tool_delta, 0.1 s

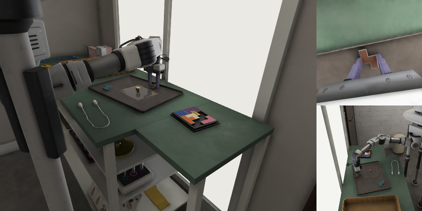R -13 381 1065, 0 100 -1, 77 -1 -64, 43. Base. Camera 403, 1 43 90, 100 -3 0

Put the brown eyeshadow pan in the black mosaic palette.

R500500496500500500494 B500500500
